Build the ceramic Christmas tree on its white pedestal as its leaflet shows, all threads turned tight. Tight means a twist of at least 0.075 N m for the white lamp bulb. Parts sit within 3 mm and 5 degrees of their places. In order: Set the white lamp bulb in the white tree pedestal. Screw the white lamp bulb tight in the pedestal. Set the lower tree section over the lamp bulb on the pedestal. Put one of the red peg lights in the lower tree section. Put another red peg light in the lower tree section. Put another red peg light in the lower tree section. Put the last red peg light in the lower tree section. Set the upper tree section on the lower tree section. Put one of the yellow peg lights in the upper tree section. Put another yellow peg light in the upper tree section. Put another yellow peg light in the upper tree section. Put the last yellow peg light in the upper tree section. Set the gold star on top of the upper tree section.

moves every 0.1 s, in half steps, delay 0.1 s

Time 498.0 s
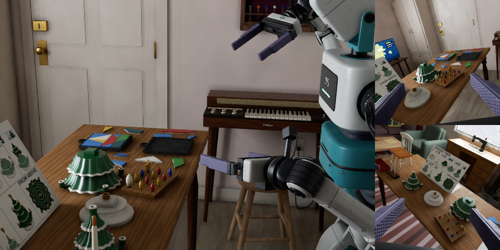C516 R543556637423550460450491586128e631551723 L522605536450516585586513549128e618635483

hold
B505500495
B517500484
B532499469
B545498456
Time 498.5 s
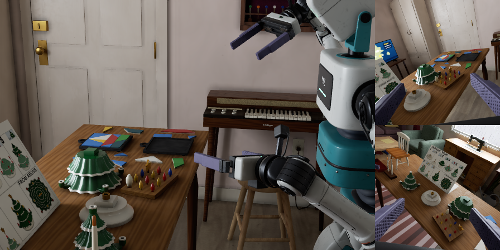C516 R541556640421550463453491588128e631551724 L516605539452516586588514546128e613635483

R497502502 L495502503 B553498448
B554498446
B550498450
B541498460
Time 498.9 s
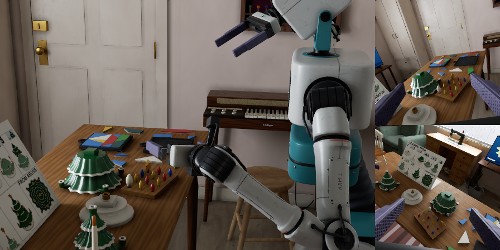C516 R525556659416550477469491595128e629552726 L483605564468516593595513530128e567635492

B528499473
L503498498 B512499488
hold
R503498498 L505498497
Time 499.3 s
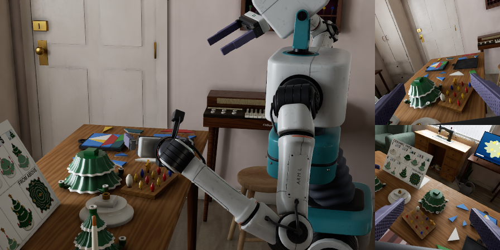C516 R522556666415550481473491596128e628552727 L475605573473516595596513525128e555635497

hold
hold
hold
hold
L495498508497496495500
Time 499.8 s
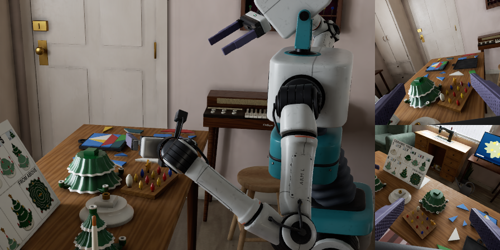C516 R522556665415550481473491596128e629551726 L475605572473516595596513525128e556635497

L490498518491492489500
L486496530487486484500
L482496538484482479486
L481498541481480479500
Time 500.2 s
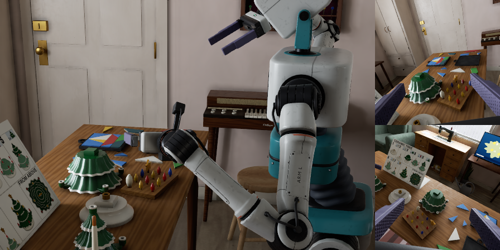C516 R522556665415550481473491596128e629551726 L473604577468526591595506532128e549629491

L480500542480480477474
L481504544480480477500
L482508543480480477462e414446496
L481512541482480476500e411458520
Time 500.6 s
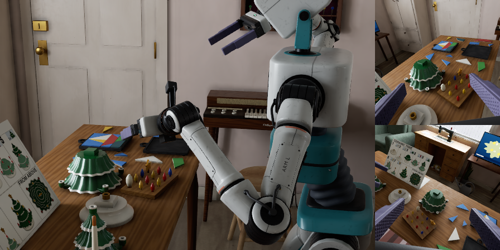C516 R522556665415550481474491596128e629551726 L469605586462543582590497544114e537620487

L480516539482478476486e409468540
L480518539480478477500e411478558
L483520540480480477488
L484524541480480477500
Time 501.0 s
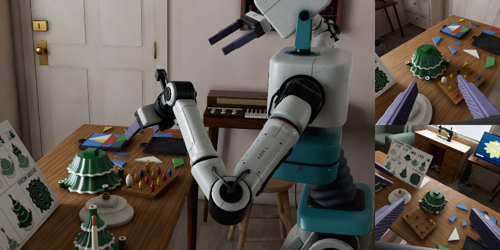C516 R522556665415550482474491596128e629551726 L464609596459563566579489560068e513612499

L484528541480480477488
L486530540480480477500
L486532540480480477488
L486536540480480477500
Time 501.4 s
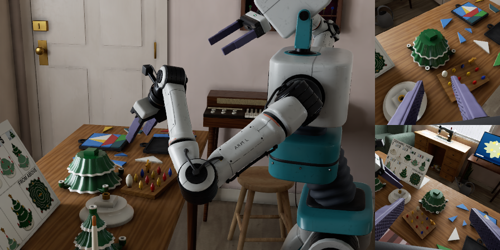C516 R522556665415550482474491596128e629551726 L461615605463579549566486574044e500609518

L489540541480480477494e466476575
L489542541480480477500e467462562
L487544539482480476500e471456557
L487548539483478478500e477460560
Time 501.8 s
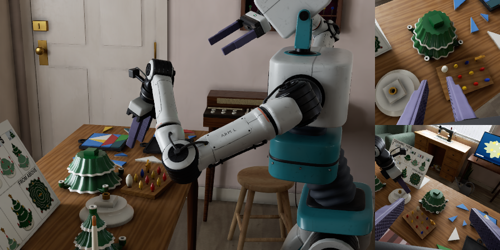C516 R522556665415550481474491596128e629551726 L458624614472591530551487585036e492601533

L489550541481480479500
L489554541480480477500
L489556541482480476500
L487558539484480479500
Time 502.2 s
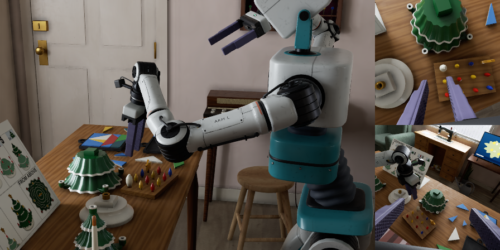C516 R522556665415550482474491596128e629551726 L455634621484598515537492593036e490597546

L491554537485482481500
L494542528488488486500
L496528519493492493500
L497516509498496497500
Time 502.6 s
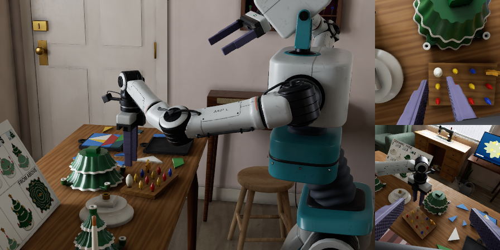C516 R522556665415550482474491596128e629551726 L453645629498600501524499597036e493593565

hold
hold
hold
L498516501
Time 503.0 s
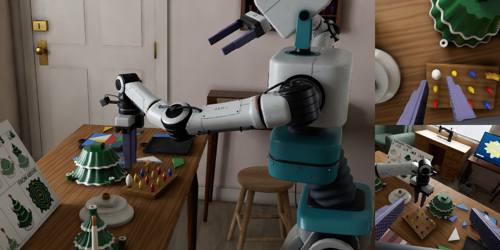C516 R522556665415550481473491596128e629551726 L453647630500600500522500598036e493592568

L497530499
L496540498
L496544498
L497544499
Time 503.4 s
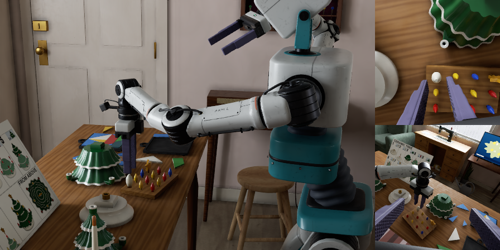C516 R522556665415550481473491596128e629551726 L452653630500600500522500598036e494594568

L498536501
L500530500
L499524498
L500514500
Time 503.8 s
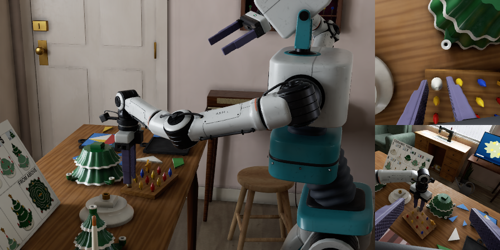C516 R522556665415550481473491596128e629551726 L452661630500600500522500598036e495597568

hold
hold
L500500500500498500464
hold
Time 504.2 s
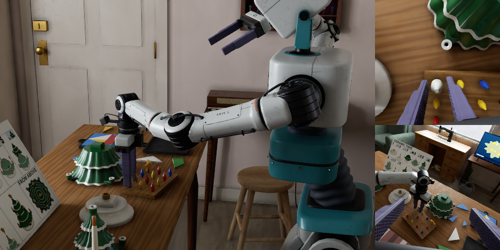C516 R522556665415550481473491596128e629551726 L452663630500600500522500598036e495598568

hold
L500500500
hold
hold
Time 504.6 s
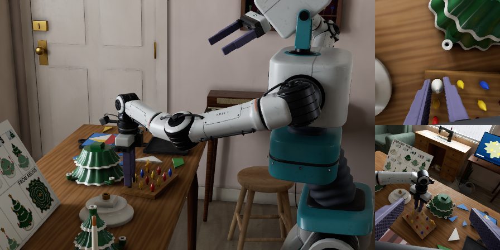C516 R522556665415550481473491596128e629551726 L452663630500600500521500598021e495598568

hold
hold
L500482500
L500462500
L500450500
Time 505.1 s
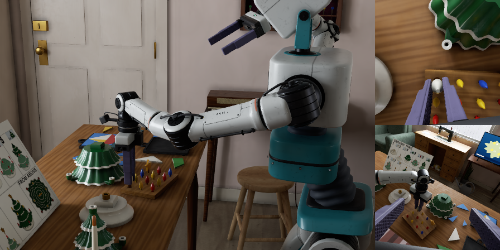C516 R522556665415550481473491596128e629551726 L452659630500600500521500598020e495597568

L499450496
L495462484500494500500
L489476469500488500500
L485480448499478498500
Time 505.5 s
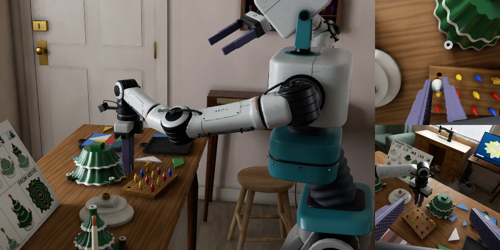C516 R522556665415550481473491596128e629551726 L451650626499600500517500599020e493594564

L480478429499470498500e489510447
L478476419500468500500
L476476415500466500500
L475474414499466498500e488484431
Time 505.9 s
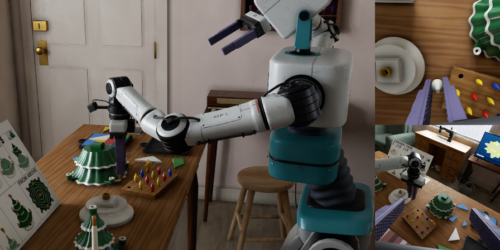C516 R522556665415550481473491596128e629551726 L446645609499600501493499600020e490596550

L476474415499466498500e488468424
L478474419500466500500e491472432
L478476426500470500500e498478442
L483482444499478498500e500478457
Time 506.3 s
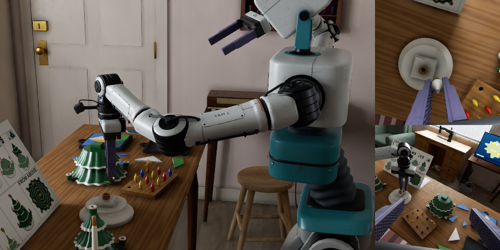C516 R522556665415550481473491596128e629551726 L442640593499600501470499596020e489591538

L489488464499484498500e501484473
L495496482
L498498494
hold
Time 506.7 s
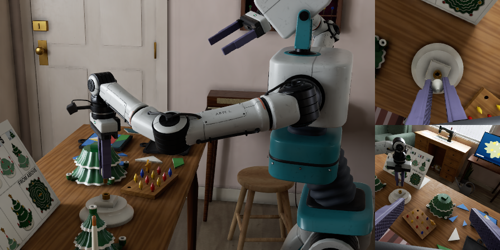C516 R522556665415550481473491596128e629551726 L440638586500600500461500592020e489588532

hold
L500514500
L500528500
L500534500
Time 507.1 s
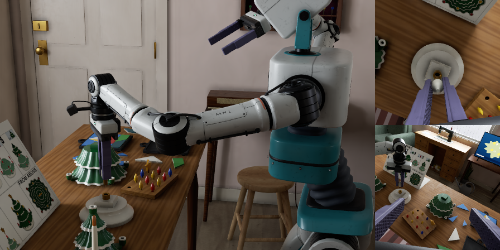C516 R522556665415550481473491596128e629551726 L440641586500600500462500592020e489589532

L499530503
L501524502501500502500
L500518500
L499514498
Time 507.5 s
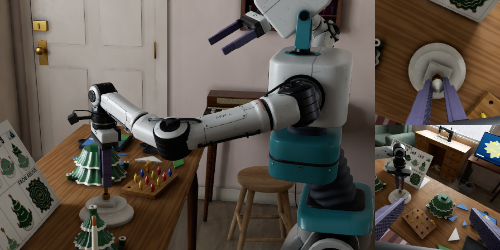C516 R522556665415550481473491596128e629551726 L440646587499600500462499592020e489591532

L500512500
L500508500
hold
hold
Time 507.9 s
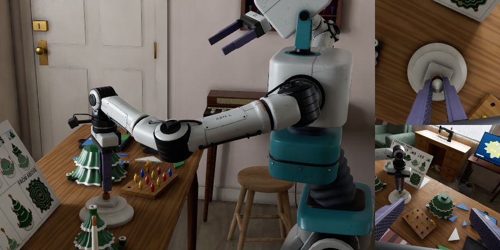C516 R522556665415550481473491596128e629551726 L440648587499600501462499592020e490593531

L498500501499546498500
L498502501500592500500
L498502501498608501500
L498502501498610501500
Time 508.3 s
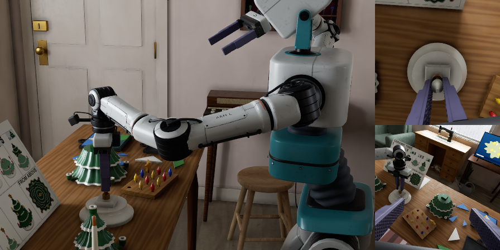C516 R522556665415550481473491596128e629551726 L440648586500600501515500599020e489591531

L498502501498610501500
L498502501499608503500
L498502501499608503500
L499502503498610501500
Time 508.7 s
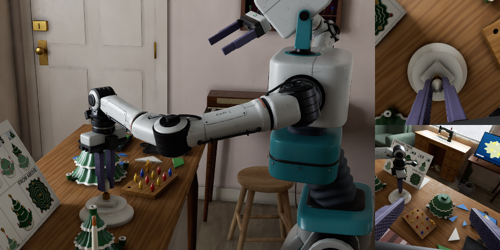C516 R522556665415550481473491596128e629551726 L440648586500600501577500564020e489589530

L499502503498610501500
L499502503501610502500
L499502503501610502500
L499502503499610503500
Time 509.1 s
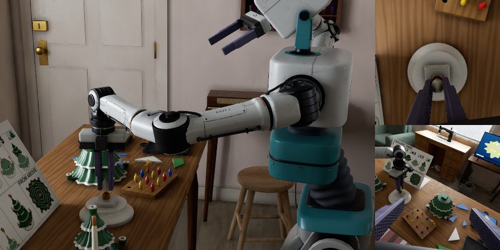C516 R522556665415550481473491596128e629551726 L439648586500600500597500476020e489587530

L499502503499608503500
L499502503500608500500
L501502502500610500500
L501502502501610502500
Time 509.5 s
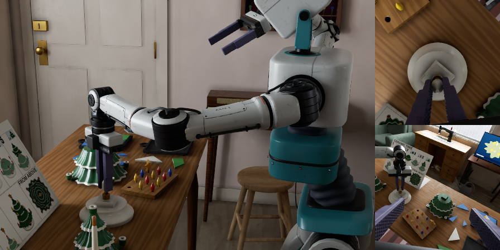C516 R522556665415550481473491596128e629551726 L439649586500600500557500418020e488585530

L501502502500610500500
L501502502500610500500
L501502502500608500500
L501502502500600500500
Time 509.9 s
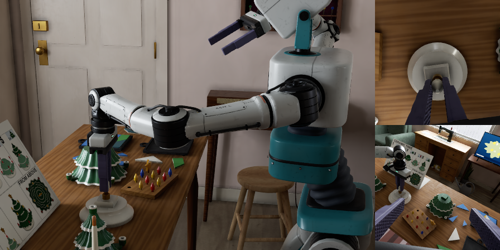C516 R522556665415550481473491596128e629551726 L439649586499600500478500403020e488584529

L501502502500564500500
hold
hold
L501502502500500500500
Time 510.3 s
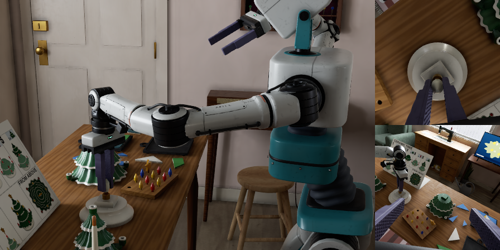C516 R522556665415550481473491596128e629551726 L439649587499600500443500418020e488583529

L501502502500500500511
hold
hold
hold
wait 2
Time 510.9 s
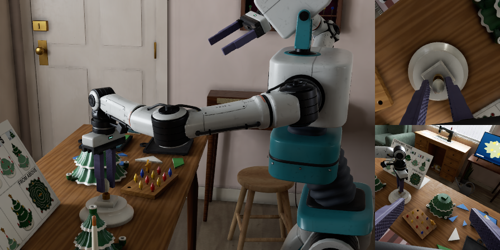C516 R522556665415550481473491596128e629551726 L440649587500600500442500418031e488583529

L501498497500492500500
L501498497500454500500
L499500498500414500500
L500500500502396499500
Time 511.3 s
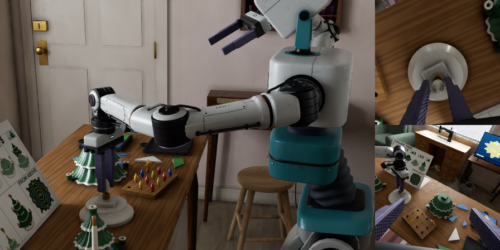C516 R522556665415550481473491596128e629551726 L439649587499600500473500404031e488584529

L500500500502394499500
L500500500500392500500e502516503
L500502500500392500500
L500502500500394500500
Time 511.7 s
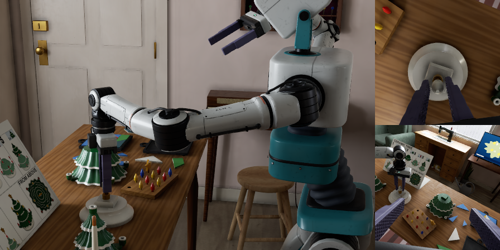C516 R522556665415550481473491596128e629551726 L440649587499600500542501409031e489585529

L500500500500394500500
L501498502502392499500
L500500500502392499500
L500500500500394500500
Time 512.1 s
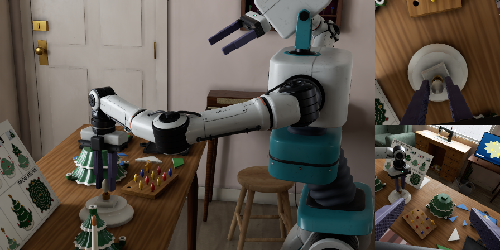C516 R522556665415550481473491596128e629551726 L440649587500600501595500469031e489587530

L500500500500394500500
L500500500500392500500
L500502500500392500500
L498500501500394500500
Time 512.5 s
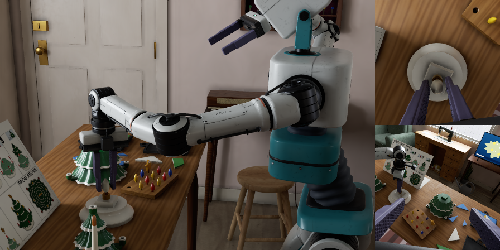C516 R522556665415550481473491596128e629551726 L440649587500600500588500548031e489589530

L500500500500394500500
L500500500500392500500
L500500500501392502500
L500500500501394502500
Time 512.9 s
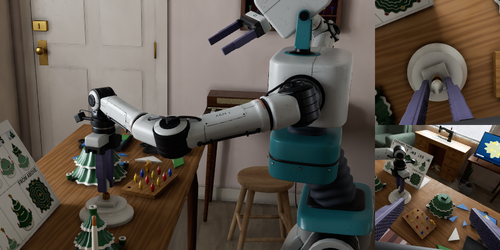C516 R522556665415550481473491596128e629551726 L439649587499600500516500599031e489591531

L500500500502394499500
L500500500502392499500
L500500500500392500500
L500500500499394498500
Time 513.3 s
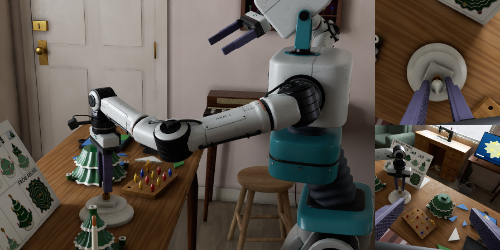C516 R522556665415550481473491596128e629551726 L439649587499600501447499585031e490592531

L500500500500394500500
L502502499500392500500
L500500500502392499500e504518509
L500500500502394499500
